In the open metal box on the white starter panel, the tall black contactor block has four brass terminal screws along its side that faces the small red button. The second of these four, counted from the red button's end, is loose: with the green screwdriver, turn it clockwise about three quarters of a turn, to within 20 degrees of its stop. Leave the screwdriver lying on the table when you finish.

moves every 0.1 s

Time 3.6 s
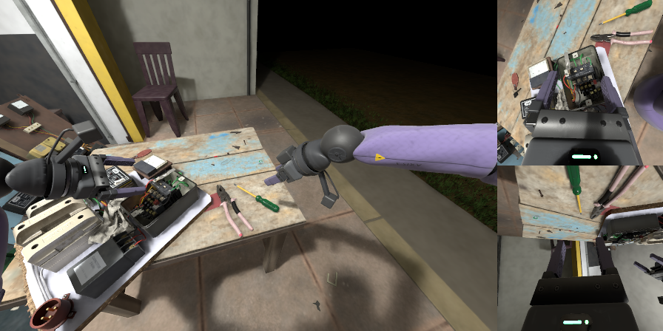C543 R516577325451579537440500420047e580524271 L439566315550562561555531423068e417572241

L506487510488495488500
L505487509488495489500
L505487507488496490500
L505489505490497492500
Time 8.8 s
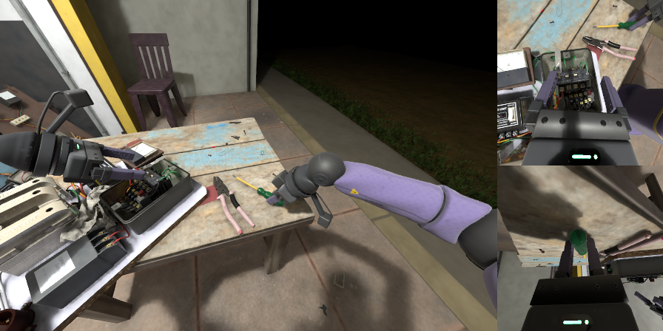C543 R513593318459586529441499419021e576549268 L439558313558564550566500424068e405554240

R501498499
R501492499
R500485499500501501500
R500483498498502504500
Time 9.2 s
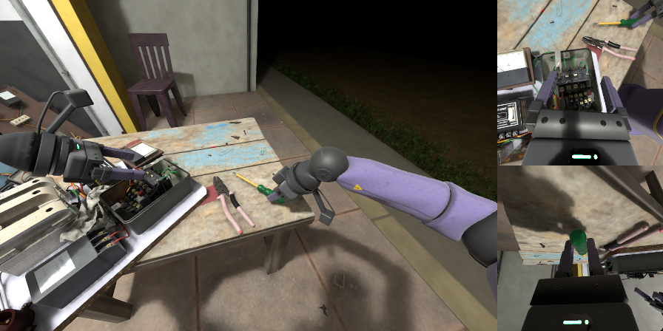C543 R516591318458586529440498420021e580550269 L442560313558564550565500424068e409556240

R500484498497502507500
R499489499497502507500
R500495499497502505500
R500499499499501503500
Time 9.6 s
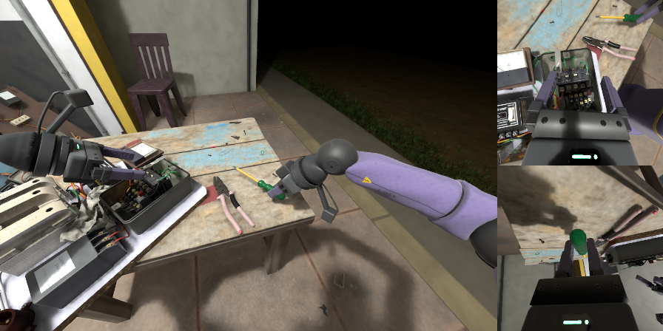C543 R516587318452584527438489422021e581549268 L442560313558564550565500424068e409556240

hold
hold
hold
R500499498498501504500 L500499498501501498500
R499498498496503508500 L499498498502502496500
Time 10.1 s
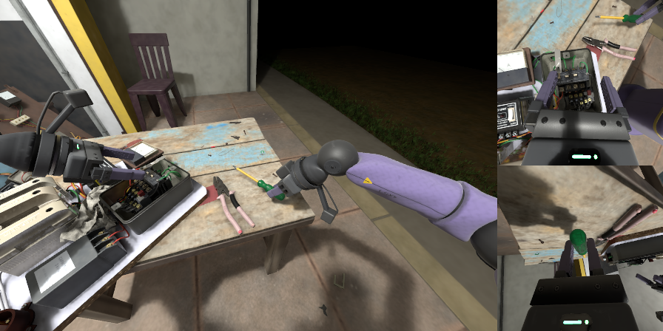C543 R512586318450582526438487422021e578548267 L439558313559563550565500424068e405555239

R499498498495504511500 L498498498504503494500
R498498498493505514500 L498498498505504493494
R497498498493505516500 L498497498505505492500
R497498497493506516500 L498497498505505491489
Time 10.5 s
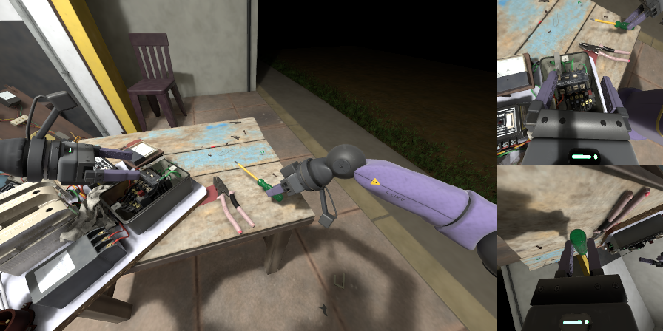C543 R512585317438575523437470428021e580550264 L438558312566555550561498421068e406557238

R497497497493506516500 L497497498506505490500
R496496497493506517500 L497497498506506490496
R495496497493506517500 L497497497506506490500
R495496498493506517500 L497497497506505490497
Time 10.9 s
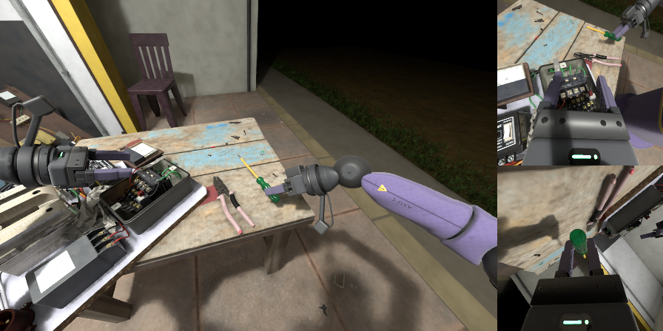C543 R510584316421558522443444440021e581554261 L436556312579538548553497415053e407560238

R494495497493507516500 L497497497506505490500
R493494497493507516500 L497496498506506490500
R492494496493507516500 L497496497506506491500
R491494496493507516500 L497496497506505491500
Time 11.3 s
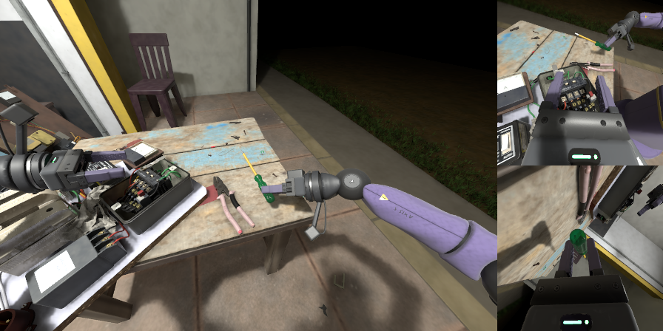C543 R506582315412540525453425453021e582558258 L434555311588521544545498411050e410563240

R490492497493508516500e498510497 L497497497505505491500
R489491497493508516500e497510497 L497497497505505491500
R489491496493508515500 L498497498505505492500
R487490495492508515500 L498497498504504494500
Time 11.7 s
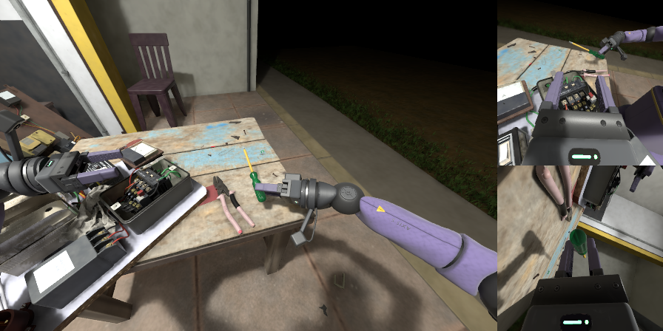C543 R505580315408521533467411467021e585564256 L436556311592505538538499407050e415566243

R486489496491509515500 L499498498502502495500
R484487496491509514500 L499498498502501497500
R482485496490509513500 L500499498501501499500
R480483496489509513500 L501499498
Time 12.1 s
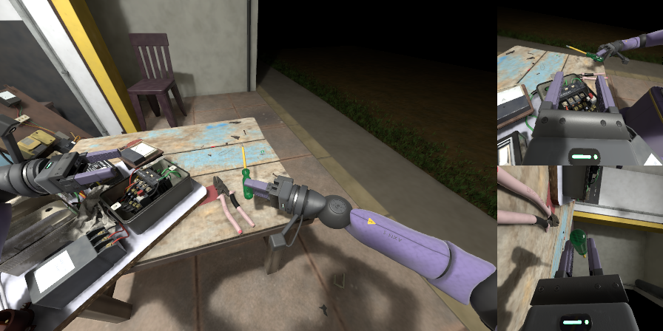C543 R498575313410508544484403484021e583566256 L435555311594500535535500406050e416566245

R478481496488509512500
R476479496488509511500 L501499498500500500500
R475478496487509509500
R474477496485508508500
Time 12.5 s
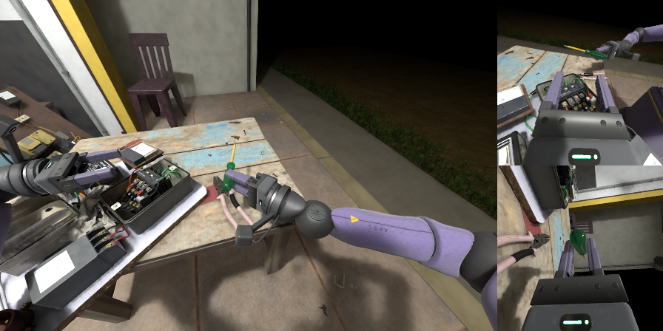C543 R487567312417503555500400505021e579557266 L435555311594500535535500406050e416566245

R472476497484508506500
R471475497484507505500
R471474498483506504500
R471473498482505504500
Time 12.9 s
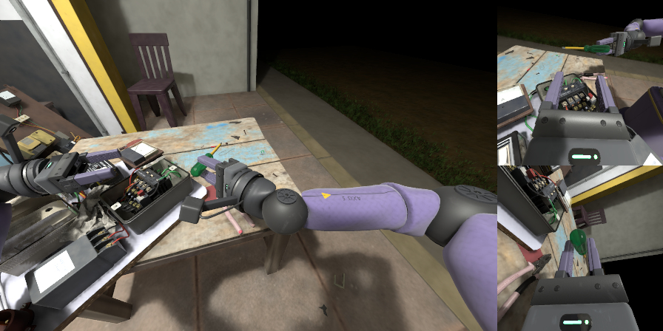C543 R474556311422511562510405529021e567548277 L435555311594500535535500406050e416566245

R471474498482504503500
R472476499481503501500
R474477499481502501500
R476478499481501501500
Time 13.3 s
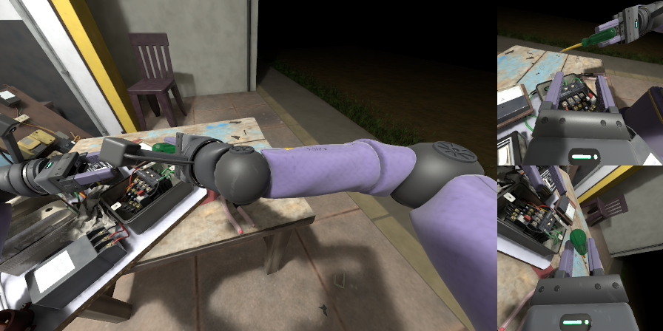C543 R461546311425527560514417554021e553535283 L435555311594500535535500406050e416566245

R478480499481500501500
R479482499481499501500
R481484500481498501500
R483485500482498502500
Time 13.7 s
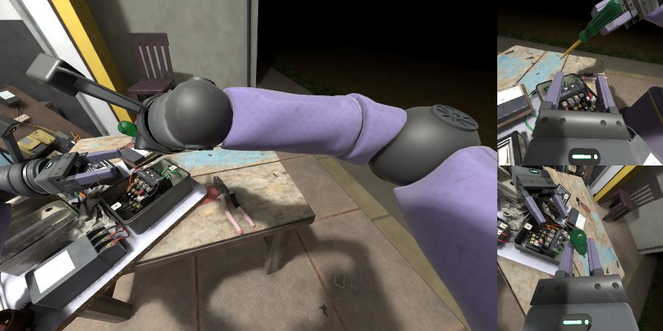C543 R452538312424543549513436576021e543526283 L435555311594500535535500406050e416566245

R485487500482497502500
R486489499481496503500
R487491499481496503500
R489493500482496503500
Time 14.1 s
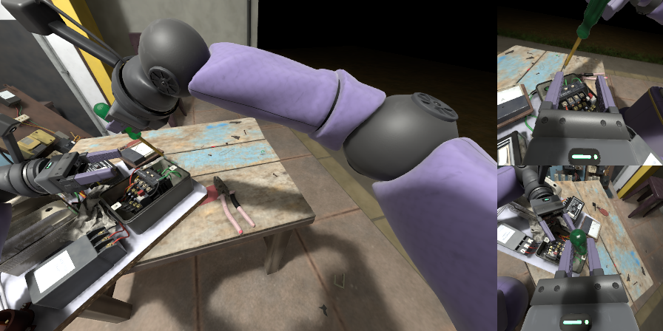C543 R445534312421551534511458590021e535523282 L435555311594500535535500406050e416566245

R490495500482496504500
R491496500482496505500
R493496500484496505500
R495497499486496505500
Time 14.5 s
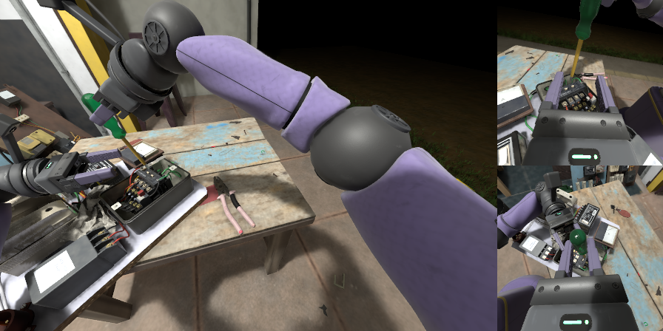C543 R440532313416553512506487599021e526526281 L435555311594500535535500406050e416566245

R496498499489497504500
R498499499492498503500
hold
hold
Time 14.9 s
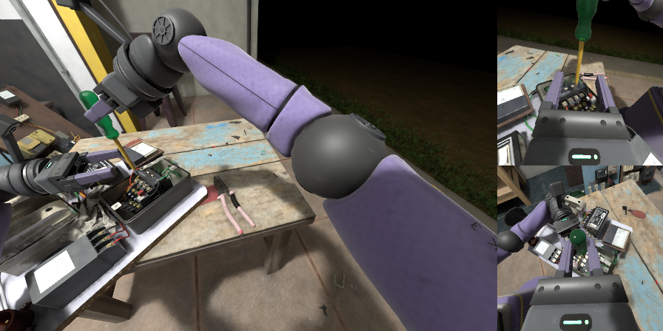C543 R439531313413550503503500600021e522527280 L435555311594500535535500406050e416566245

hold
L507494504500500500476
L513490509
L516492508
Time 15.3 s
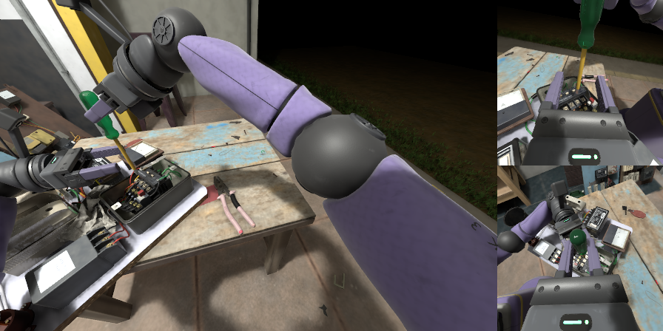C543 R439531313413550503503500600021e522527280 L438553313594500535535500406045e417566247

L515496505
L510498502
hold
hold
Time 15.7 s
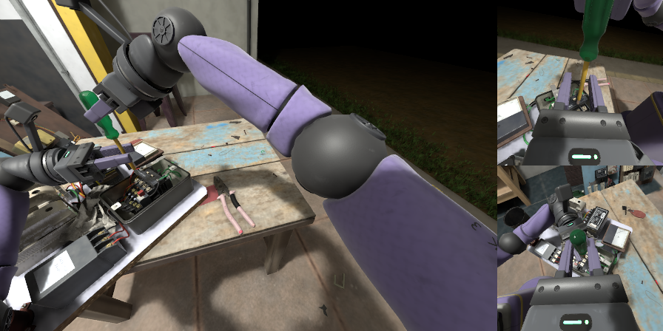C543 R438531313413550503503500600021e522527280 L441553315594500535535500406026e419566248

L501499498501499500474
hold
L501499499500500500500
R502499497499499500500 L501499499
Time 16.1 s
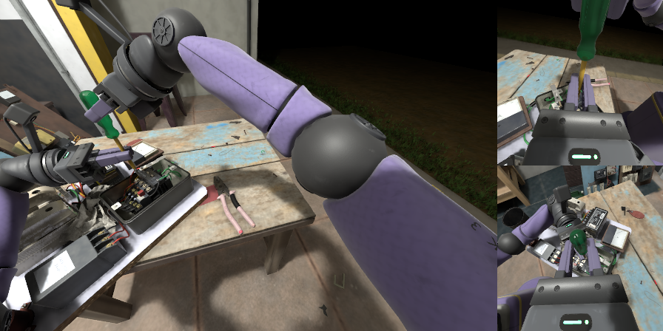C543 R438531313413550503503499600021e522527280 L442553315594500535535500406006e419567247

R502500496499499500512
hold
hold
hold
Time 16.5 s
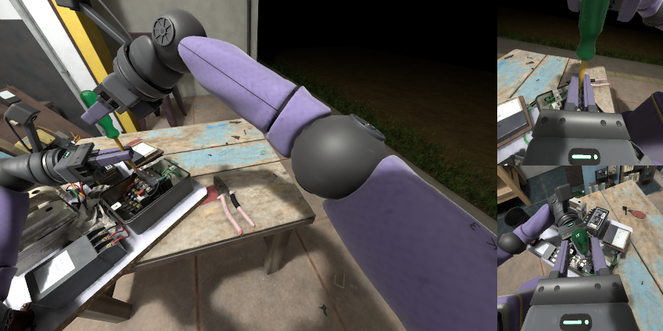C543 R438532313413550502503500600033e522527280 L441553315594500535535500406005e419567247

L501499499500499500500
L501499499500496500500
L501499499500492500500
L501498499500488500500
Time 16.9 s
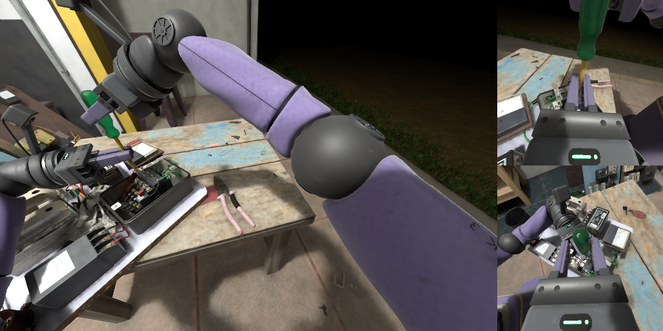C543 R438532313413550502502500600033e522527280 L441553315591500541541500409005e418568245

L501499499500485500500
L501499499501483500500
R502499498 L500499499500482500500
L500499500500482500500
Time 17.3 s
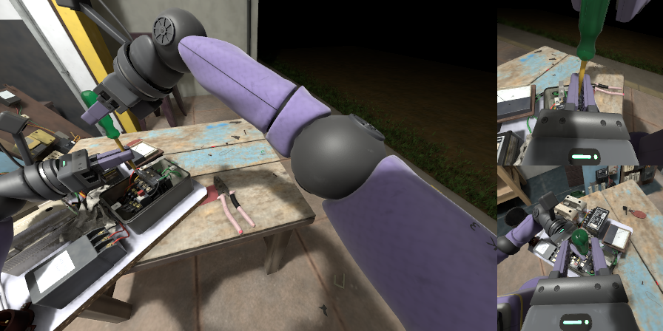C543 R438531313413550502502500600033e522527280 L441553316576500565565500424005e417573235

L500499500500482500500
L500499500500481500500e495501480
L499499500500481500500
L499499499500483500500
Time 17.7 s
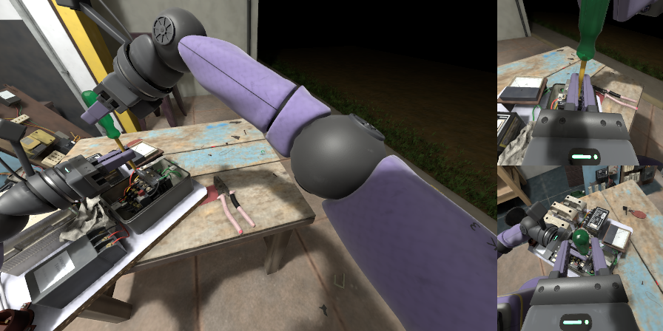C543 R438531313413550502502500600033e522527280 L441553316557500582582499443005e414574225

L500499499501485500500
L501499499501488500500e498498494
L501498499500491500500
hold
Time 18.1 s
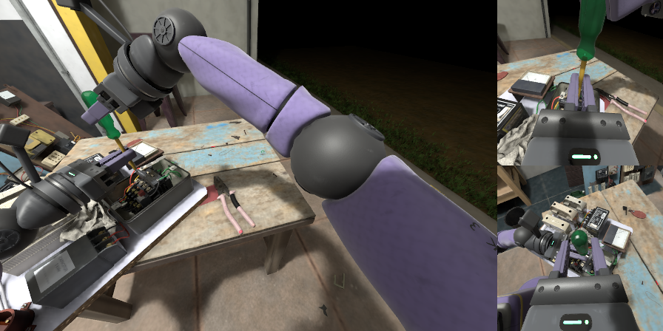C543 R438531313413550502502500600033e522527280 L440553316540500591591500460005e413573221

hold
hold
R502499497500500500467
hold
hold
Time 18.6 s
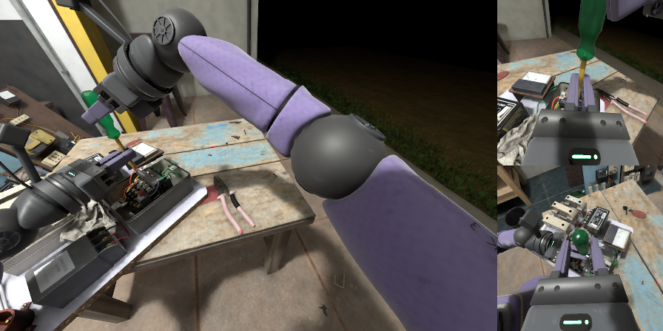C543 R439531313413550502503500600023e522527280 L440553316540500592592500460005e413573221

hold
hold
hold
L501499499500500500525
hold
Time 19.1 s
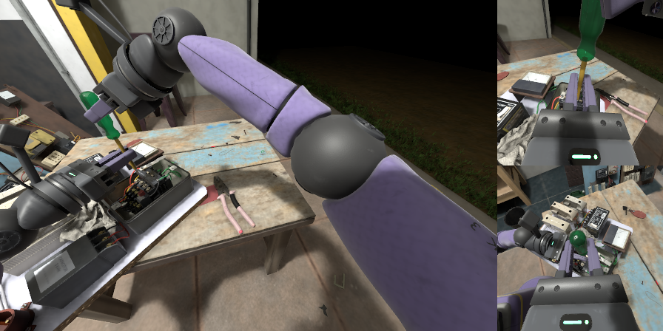C543 R438531313413550502502500600020e522527280 L440553316540500591591500460008e413573221

hold
hold
hold
hold
L502499498500502500500
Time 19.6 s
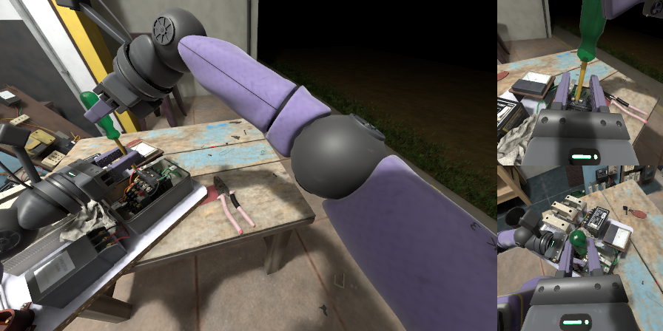C543 R439531313413550502502500600020e522527280 L440553316541500591591500459030e413573221

L502499498500506500500
L501500498500509500500
L501500498500513500500
L502500497500516500500
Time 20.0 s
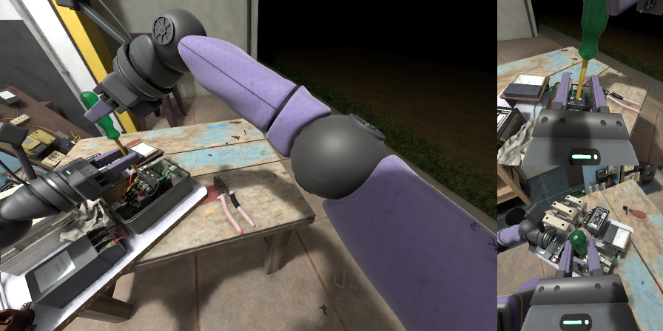C543 R439531313413550502502500600020e522527280 L441553316552500585585499448030e412572222

L503500496501518500500
L503500496501519501500
L503500496500519501500
L502500496500518500500
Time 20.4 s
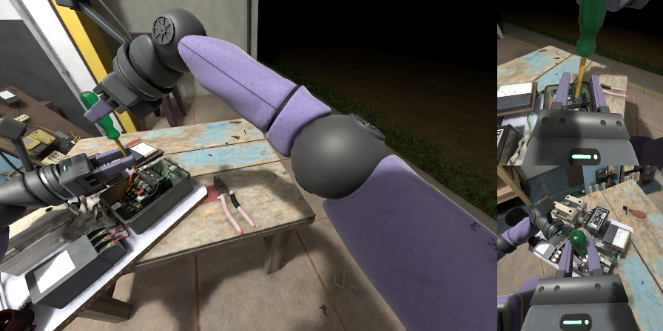C543 R439531313413550502502500600020e522527280 L441554315576500565565500424030e415573230

L502500496500518500500
L502500497500518500500
L502501497500517500500
L502501496500514501500
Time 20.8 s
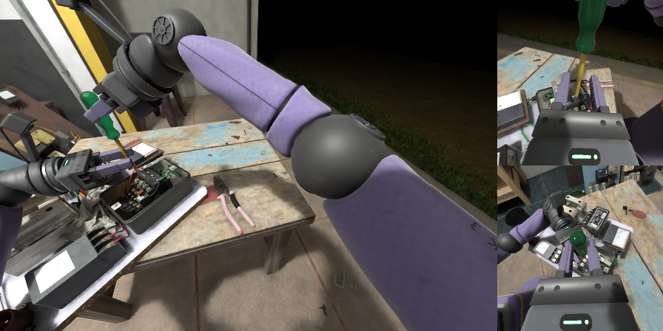C543 R439531313413550502503500600020e522527280 L442555314590499543543500410030e416570240

L502500497500510501500
L502499498500506500500
L501499498500503500500
hold
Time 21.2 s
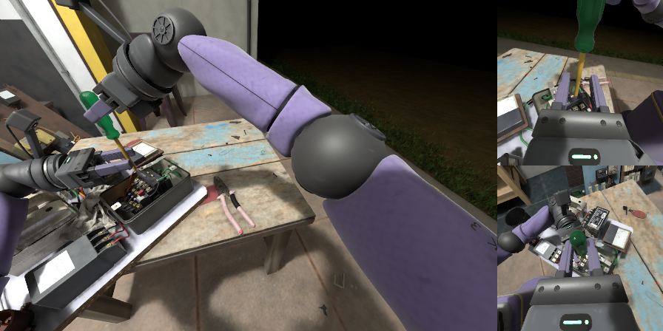C543 R439531313413550502502500600020e522527280 L442555313594499535535500406030e417567245

hold
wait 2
L502499498
R503499498 L502498498
L502498498
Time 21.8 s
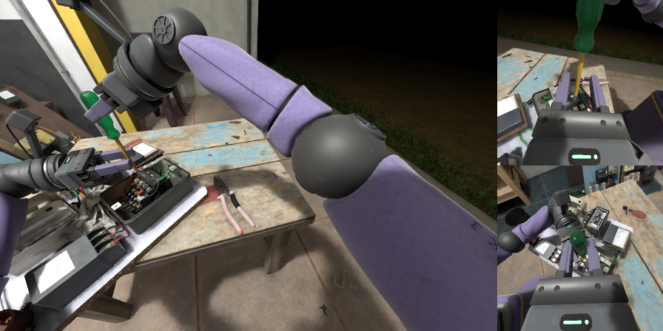C543 R439531313413550502502500600020e522527280 L442555313594500535535500406030e417567245

R503500497
hold
R502499498
R502499498
R502503497500499500500
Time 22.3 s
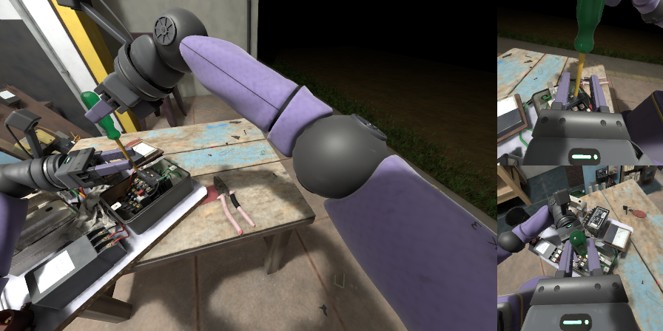C543 R439531313413550502502500600020e523527280 L442555313594500535535500406030e417567245

R503507498500497500500
R503509498499495500500
R503511497499494500500
R503511496499494500500
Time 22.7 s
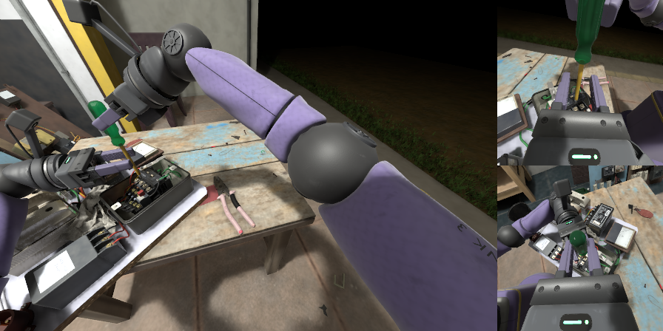C543 R439536313414550496496501600020e521530280 L442555313594500535535500406030e417567245

R503508496499495501500
R502506497500497501500
R502505497
R502504497
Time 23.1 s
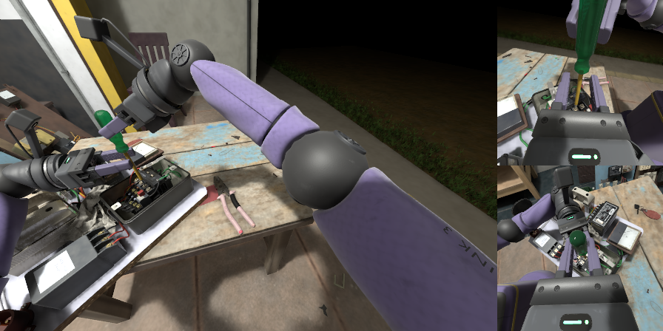C543 R439539312414549491491502600020e521532280 L442555313594500535535500406030e417567245

R503502498500500500500
R502502498
hold
R502502498500500499500
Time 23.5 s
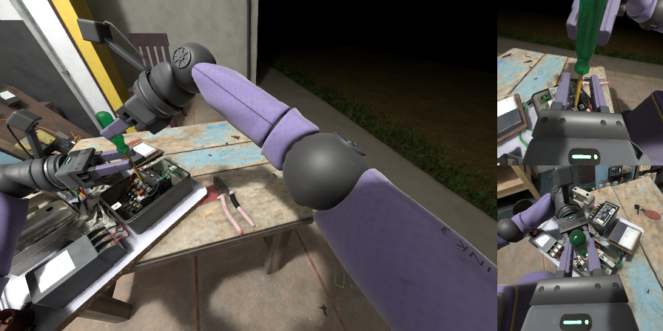C543 R439539313413549491490502600020e521532280 L442555313594500535535500406030e417567245

hold
hold
R501500498500507499500
R501498499500513499500e514500505
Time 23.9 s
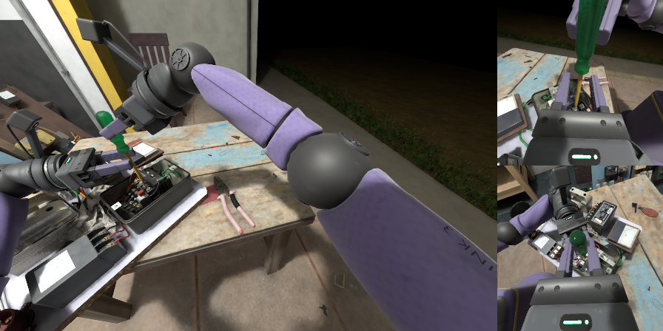C543 R439539313413549497497502600020e522533281 L442555313594500535535500406030e417567245

R502498498500509499500
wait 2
R502499498
hold
R502500498
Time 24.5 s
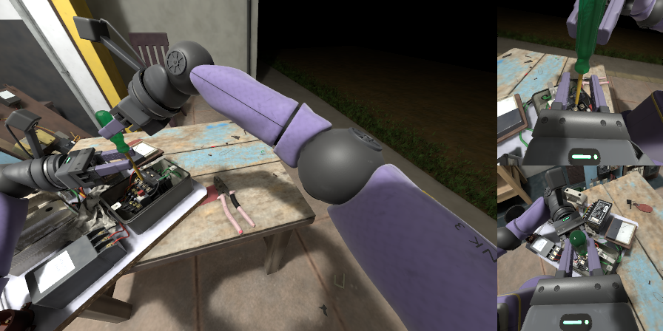C543 R440539313413550501502502600020e525532281 L442555313594500535535500406030e417567245

hold
R501500497
hold
R500500497
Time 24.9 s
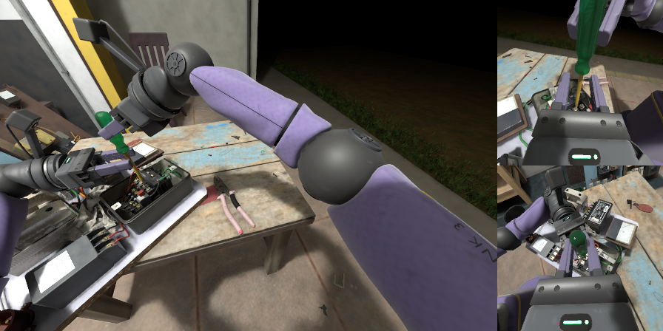C543 R439539313413550501502502600020e525532281 L442555313594500535535500406030e417567245

hold
R500500497
hold
hold
R500499497500500501500
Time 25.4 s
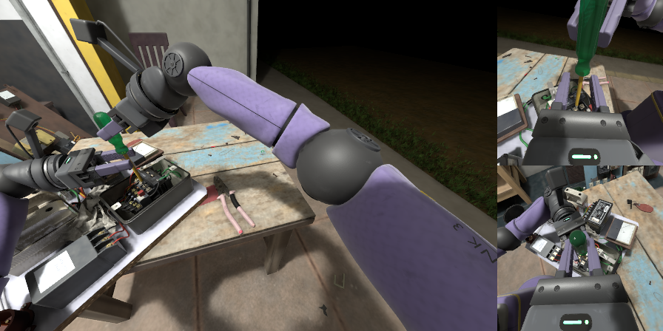C543 R439539312414550501502502600020e525532281 L442555313594500535535500406030e417567245

R500499496
hold
R500499497
hold
hold
